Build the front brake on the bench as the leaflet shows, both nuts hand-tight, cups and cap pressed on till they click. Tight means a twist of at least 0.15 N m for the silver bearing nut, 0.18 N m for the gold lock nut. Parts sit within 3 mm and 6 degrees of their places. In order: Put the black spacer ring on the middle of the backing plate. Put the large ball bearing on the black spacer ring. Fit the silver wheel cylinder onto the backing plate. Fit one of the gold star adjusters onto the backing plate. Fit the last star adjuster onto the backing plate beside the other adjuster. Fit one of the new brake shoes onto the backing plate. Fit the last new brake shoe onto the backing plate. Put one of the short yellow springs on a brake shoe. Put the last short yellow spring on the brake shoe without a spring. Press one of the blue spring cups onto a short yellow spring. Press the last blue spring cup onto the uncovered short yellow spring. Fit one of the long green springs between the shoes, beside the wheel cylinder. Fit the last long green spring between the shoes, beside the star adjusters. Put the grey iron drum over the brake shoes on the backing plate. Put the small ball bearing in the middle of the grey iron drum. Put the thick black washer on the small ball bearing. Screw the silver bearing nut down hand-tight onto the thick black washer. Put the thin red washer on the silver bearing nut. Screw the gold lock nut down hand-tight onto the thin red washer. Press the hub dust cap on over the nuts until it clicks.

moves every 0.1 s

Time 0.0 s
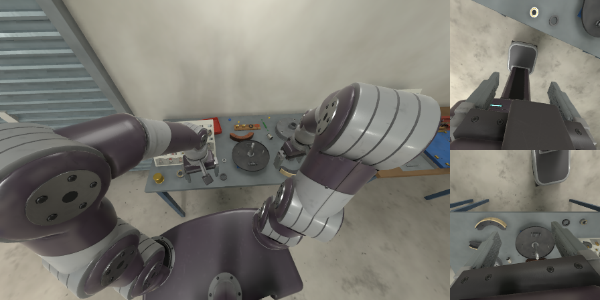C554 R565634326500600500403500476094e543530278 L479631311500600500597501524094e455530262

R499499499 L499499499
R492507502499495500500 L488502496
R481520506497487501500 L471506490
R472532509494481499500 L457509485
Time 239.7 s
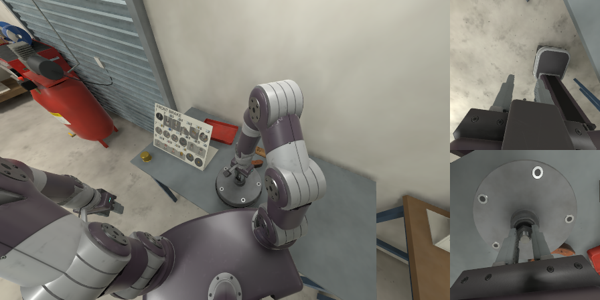C554 R519671329500600500424500565026e526546309 L393652284500600500598500518040e425538260

R501500498500552500500
R501500498500542500500
R501500498500533500500
R501500498500528500500
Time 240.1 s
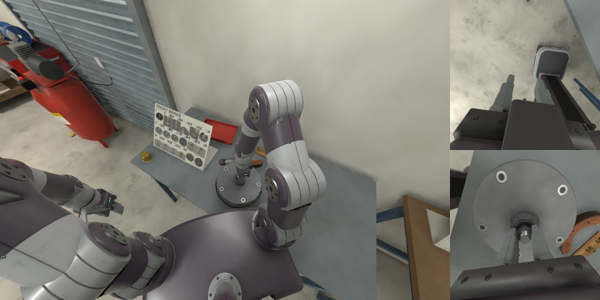C554 R519671329500600500486500599026e526546309 L393652284500600500598500518040e425538260

R501500498500521500500
hold
hold
hold
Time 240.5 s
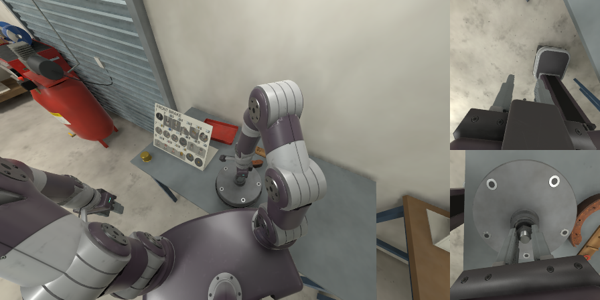C554 R519671329500600500504500600026e526546309 L393652284500600500598500518040e425538260

R501500498500517500500
R501500498500533500500
R501500498500533500500
R501500498500525500500
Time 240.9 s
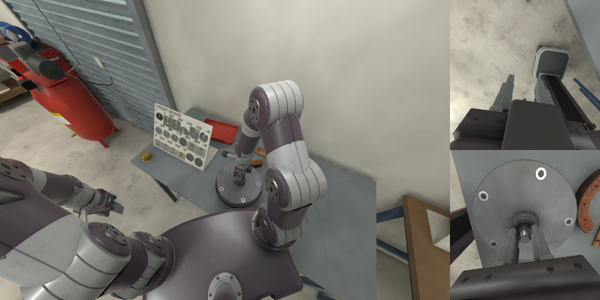C554 R519671329500600500537500593026e526546309 L393652284500600500598500518040e425538260

R501499498500522500500
R501499498500520500500
R501499498500513500500
hold
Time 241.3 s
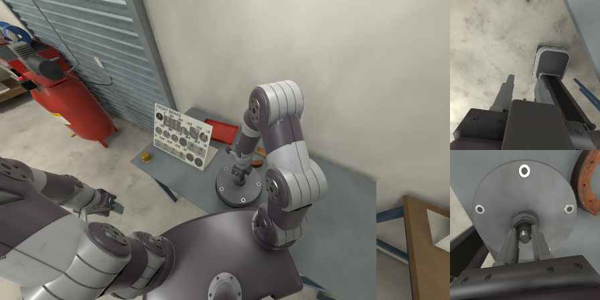C554 R519671329500600500559500581026e526546309 L393652284500600500598500518040e425538259

hold
R501499498500500500515
R501499498500500500510
hold
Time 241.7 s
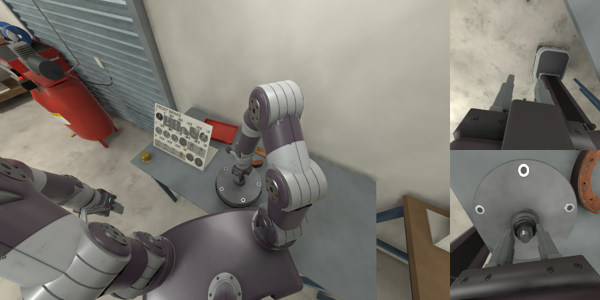C554 R519671329500600500560500580041e526546309 L393652284500600500598500518040e425538260

hold
R501500500500497500500
R501500500500481500500
R501500499500463500500
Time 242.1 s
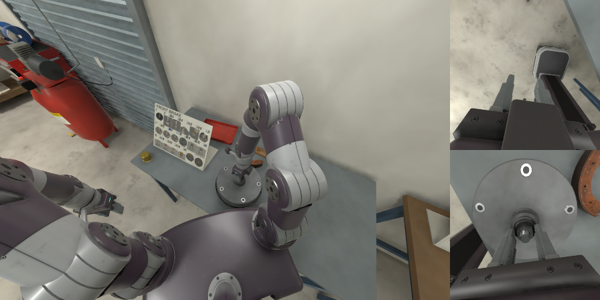C554 R520671329500600500557500582036e526546309 L393652284500600500598500518040e425538260

R500499499500454500500
R500499499500452500500
R501499499500452500500
R501500499500456500475
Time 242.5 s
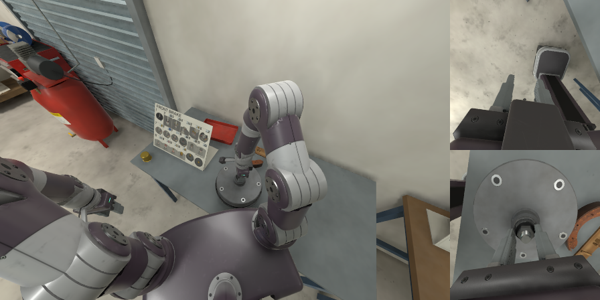C554 R520671329501600500485500599036e526546309 L393652284500600500598500518040e425538260

R501500500500472500500
hold
hold
R501500498500503500500
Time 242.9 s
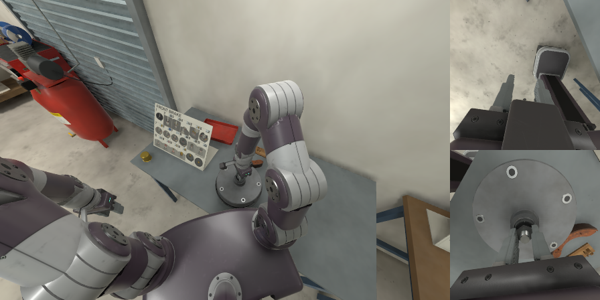C554 R520671329500600500461500592026e526546309 L393652284500600500598500518040e425538260

R501500498500517500500
R501500498499531501500
R501500498499532501500
R501500498500526500500
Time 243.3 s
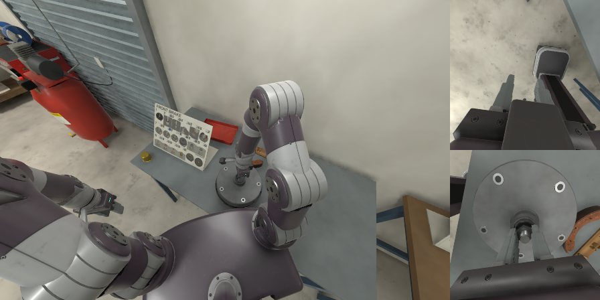C554 R519671329500600500488500599026e526546309 L393652284500600500598500518040e425538260

R501500498500522500500
R501500498500519500500
R501500498500512500500
R501500498500505500500
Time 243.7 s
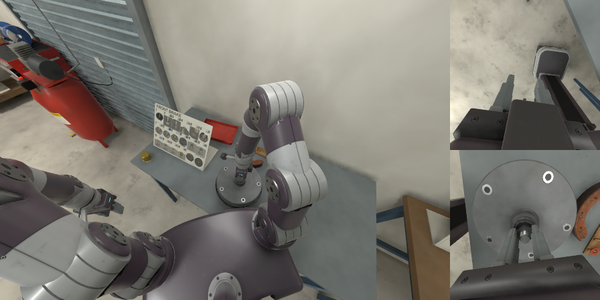C554 R519671329500600500519500598026e526546309 L393652284500600500598500518040e425538260

hold
hold
R501500498500517500500
R501500498500532500500
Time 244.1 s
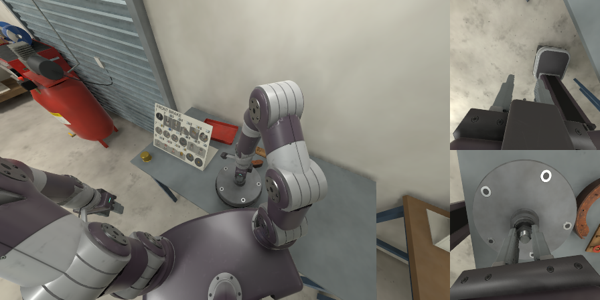C554 R520671329500600500529500596026e526546309 L393652284500600500598500518040e425538260

R501500498500532500500
R501500498500525500500
R501500498500522500500
R501500498500520500500
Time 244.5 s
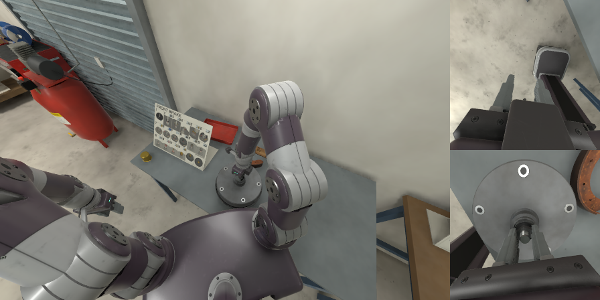C554 R519671329500600500560500580026e526546308 L393652284500600500598500518040e425538260

R501500498500513500500
hold
hold
R501500498500501500514
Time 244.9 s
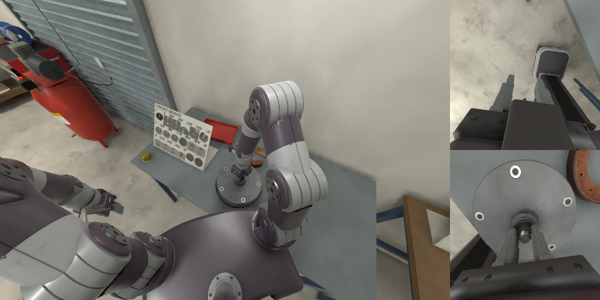C554 R519671329500600500571500570026e526546308 L393652284500600500598500518040e425538260

R501500498500501500510
R500499500500498500500
R500499500500481500500
R501499500500463500500
